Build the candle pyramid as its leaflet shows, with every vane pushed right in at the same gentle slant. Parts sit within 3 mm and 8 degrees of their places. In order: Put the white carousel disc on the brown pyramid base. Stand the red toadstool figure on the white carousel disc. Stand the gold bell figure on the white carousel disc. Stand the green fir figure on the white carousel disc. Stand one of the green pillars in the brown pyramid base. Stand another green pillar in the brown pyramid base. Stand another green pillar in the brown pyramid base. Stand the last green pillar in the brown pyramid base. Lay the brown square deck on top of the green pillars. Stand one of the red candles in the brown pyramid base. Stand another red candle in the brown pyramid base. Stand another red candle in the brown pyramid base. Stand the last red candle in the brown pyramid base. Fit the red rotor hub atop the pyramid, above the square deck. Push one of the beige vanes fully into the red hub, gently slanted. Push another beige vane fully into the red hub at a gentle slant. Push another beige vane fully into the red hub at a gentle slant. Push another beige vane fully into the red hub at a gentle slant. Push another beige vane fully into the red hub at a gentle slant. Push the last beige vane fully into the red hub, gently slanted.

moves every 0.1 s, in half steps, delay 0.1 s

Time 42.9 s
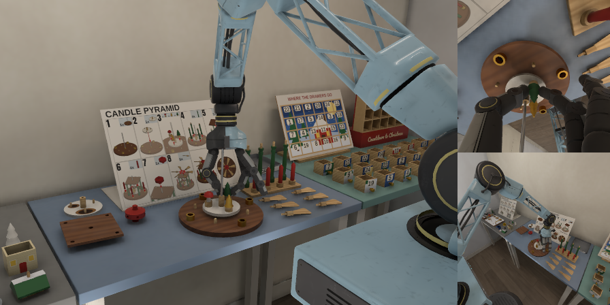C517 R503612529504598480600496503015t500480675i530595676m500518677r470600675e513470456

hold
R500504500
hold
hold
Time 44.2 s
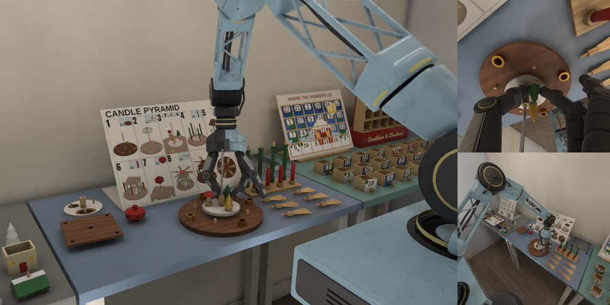C517 R503614529504598480600496503022t500476675i530595675m500522677r470600674e513471456

Rt500497500i500511494r500510494
R501494502i500519490r500516490
R499474505i500517490m500501501r500516489
R499450510500498500500i500516489r500513490
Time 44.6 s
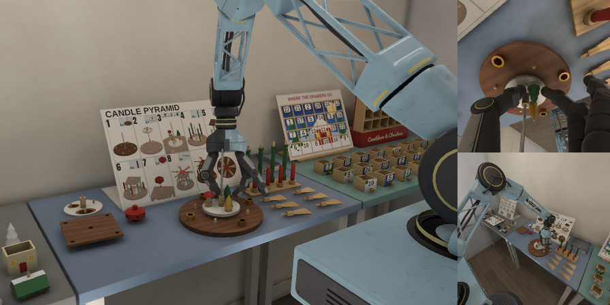C517 R503614529504598480600496503028t500473675i530606670m500525677r470609669e513471456

R502430524500488500500t500499501i500511491m500501501r500509492
R509420539503474501500i500508493r500506495
R521424560507450500500i500505496r500504497
R530432575510430501500
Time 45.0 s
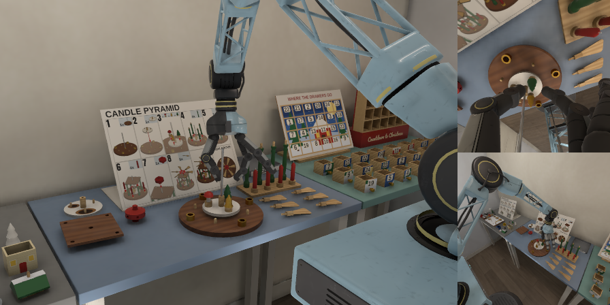C517 R503600534506598482599496512030t500472676i530622659m500526678r470622659e517465454

R535440584511420503500
R538446584512418505500
R538452580513420506500
R537460578511422507500
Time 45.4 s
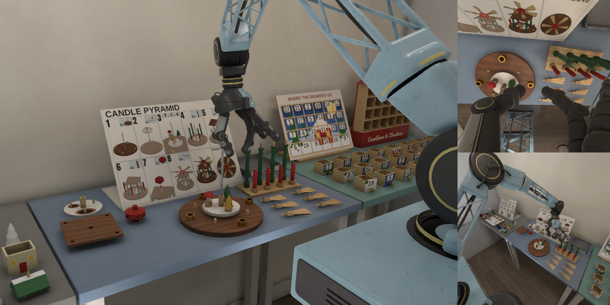C517 R511585554510599497572495569030t500472676i530625657m500526678r470625657e529460459

R536474577508426509500
R532490567506436510500
R518518543504462507500
R507538517502486503500
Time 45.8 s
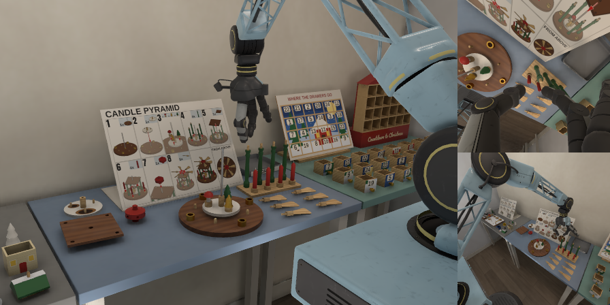C517 R517581568504600505533494594030t500472676i530625657m500526678r470625657e538459465

R498532501
R500512500
hold
hold
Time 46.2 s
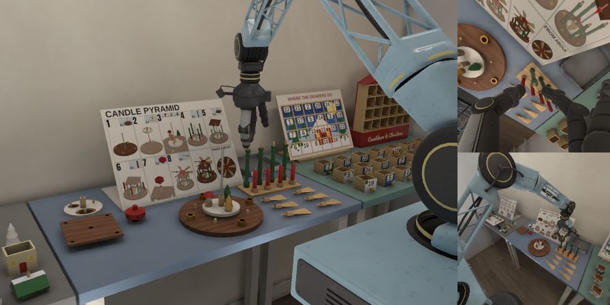C517 R518586570502600506527494596030t500472676i530625657m500526678r470625657e539461468

R500522500
R501544502502502499500
R499558503
R499558503501502502500
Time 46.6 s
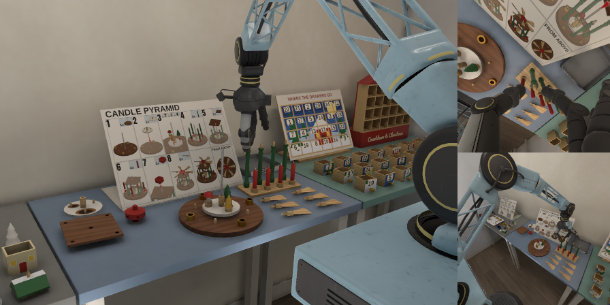C517 R518590570502600506528493596030t500472676i530625657m500526678r470625657e539463469

R501548502e490522515
R502538503
R498520501
hold
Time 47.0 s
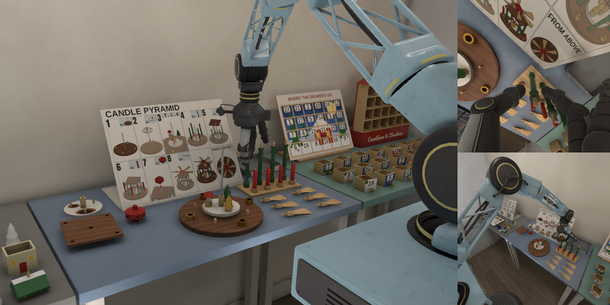C517 R518602571502600506529493596030t500472676i530625657m500526678r470625657e536468473

R502500499
hold
Rt500503500m500498500
Rt500506500m500494500
hold
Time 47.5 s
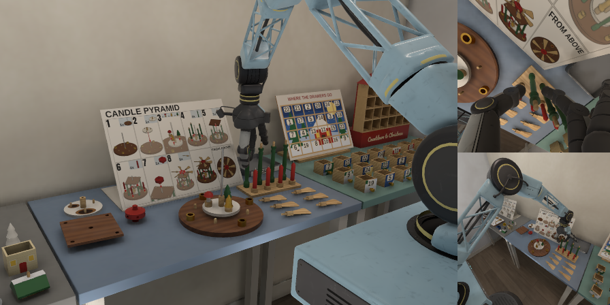C517 R518602571502600507529493596030t500472676i530625657m500526678r470625657e536468473

Rt500506500m500494500
Rt500506500m500494500
Rt500506500m500494500
Rt500506500m500494500
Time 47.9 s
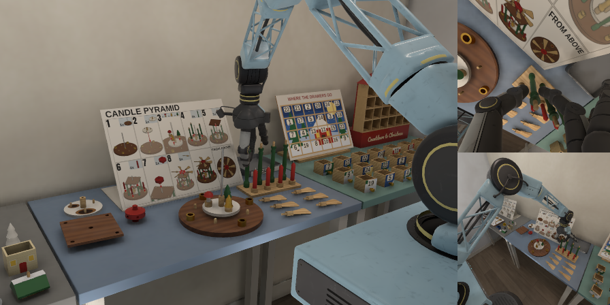C517 R518602571502600507529493596014t500480676i530625657m500517678r470625657e536468473

Rt500506500m500494500
Rt500503499m500496498
Rt500507496i500496504m500488494r500497502
Rt500512494i500493506m500481490r500493506
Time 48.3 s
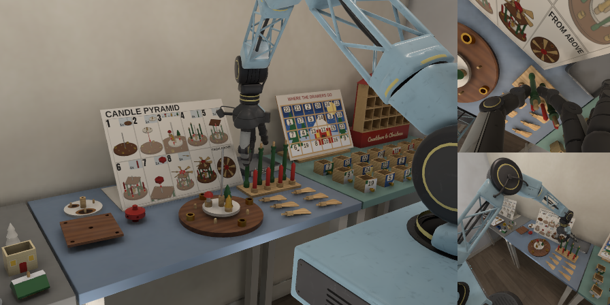C517 R518602571502600507529493596008t500483676i530624657m500515678r470624658e536468473

Rt500513494i500493506m500479490r500493506
R500496500i500492506m500480491r500492506
R500480500i500492506r500492506
R499460498i500492506r500492506
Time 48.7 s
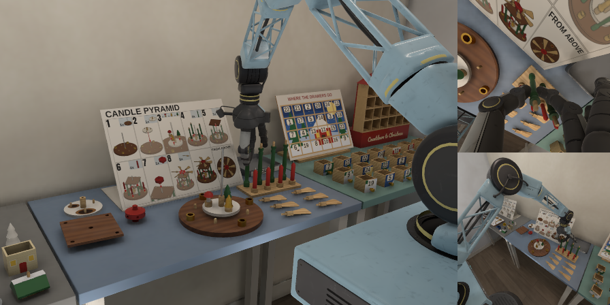C517 R518601571502600507529493596006t500484676i530615665m500514678r470614666e537467473

R488438484i500492505r500492505
R473428465i500492505r500492505
R449444437500498500500i500493504
R430470416i500493504r500494503
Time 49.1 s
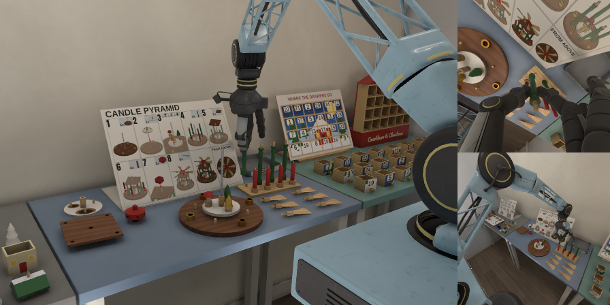C517 R513588563501600507528493596006t500484676i530605671m500514678r470605671e536459464

R419492401499498498500
R418504400499498498500i500495502r500495502
R422512402i500496502r500495502
R425514407498498501500i500496501r500495502
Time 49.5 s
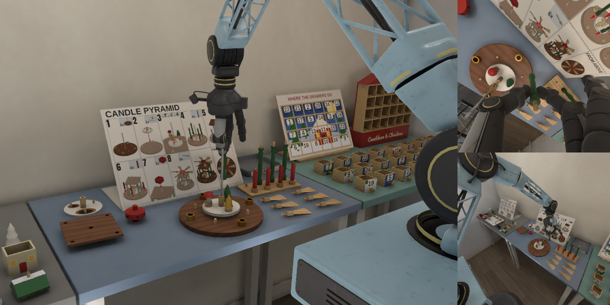C517 R498587545501600507527492596006t500484676i530599675m500514678r470599674e531454453

R430516411i500496502r500496502
R437516421500498500500
R454522441499498498500
R469526463
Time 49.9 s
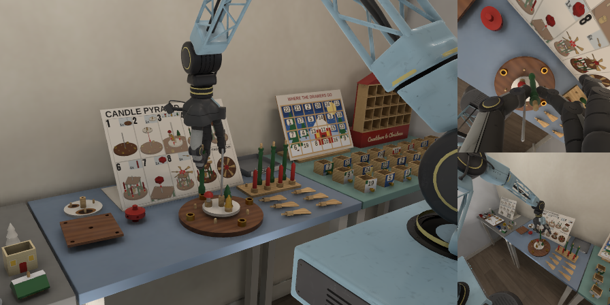C517 R482592526502600507526492596006t500484676i530595676m500514678r470595676e524451442

R485520483
R497506495498500501500
hold
hold
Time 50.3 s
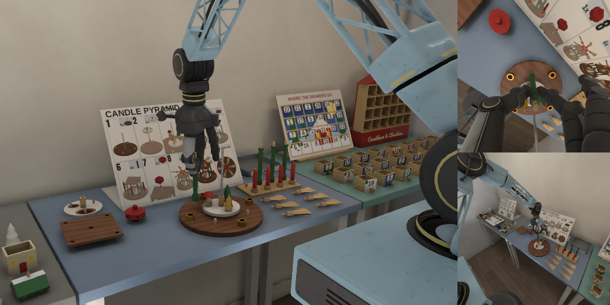C517 R481594524502600506526493596006t500484676i530595677m500514678r470595676e522452441

R498508501
R498516501
R500518500
R500516500
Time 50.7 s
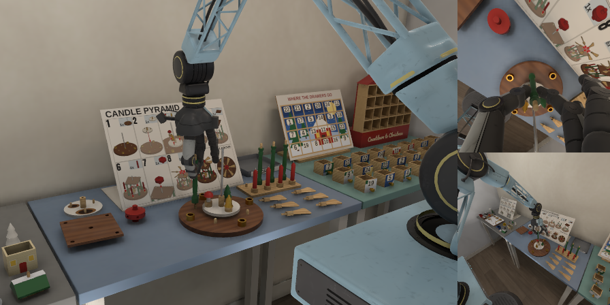C517 R480596524502600506525494596006t500484675i530595677m500514678r470595676e522453442

hold
hold
hold
R502508499
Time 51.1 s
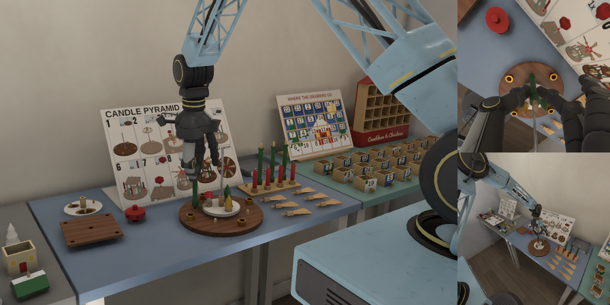C517 R480598524501600506526494596006t500484675i530595677m500514678r470595676e521454443

R502518499
R502514499
hold
hold
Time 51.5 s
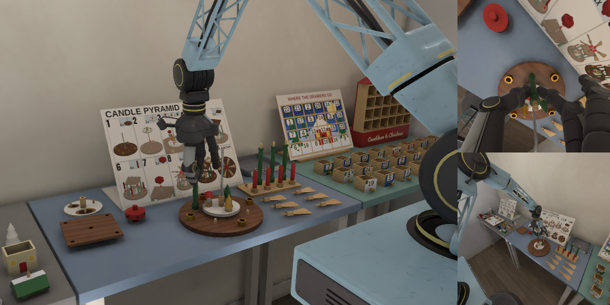C517 R480600524501600506526494596006t500484675i530595677m500514678r470595676e520455444

hold
Rt500510496m500485494
Rt500503499m500495498
Rt500499500m500501500
hold
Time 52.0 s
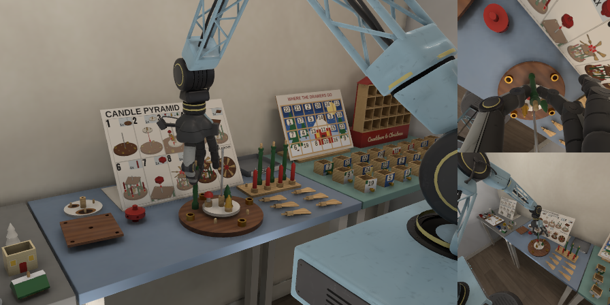C517 R480600524501600506526494596009t500483676i530595677m500516678r470595676e521455444

R500500500t500499500
Rt500499500m500500499
Rt500497500m500502500
Rt500493500i500510495m500507500r500510495
Rt500490500i500517491m500510500r500518490
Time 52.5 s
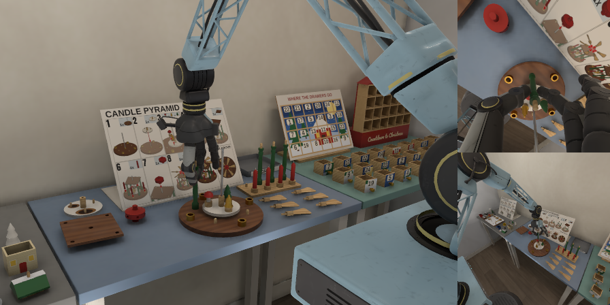C517 R480600524501600506526494596012t500481676i530595677m500516678r470595676e520455444

Rt500492500i500521487m500508500r500523486
Ri500518487
Ri500512491r500512491
R500496500i500508493r500507494
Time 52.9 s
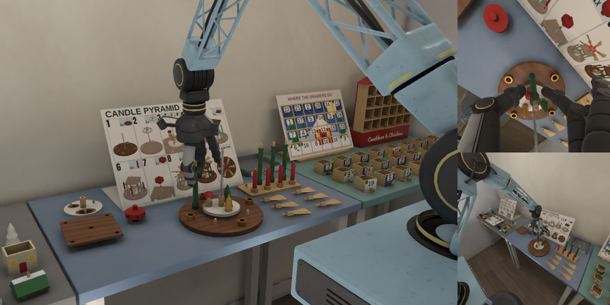C517 R480600524501600506526494596029t500472676i530615665m500526678r470617664e520455444

R499472498i500505496
R501444497r500502498
R504422500i500504496r500503497
R512418509i500502498
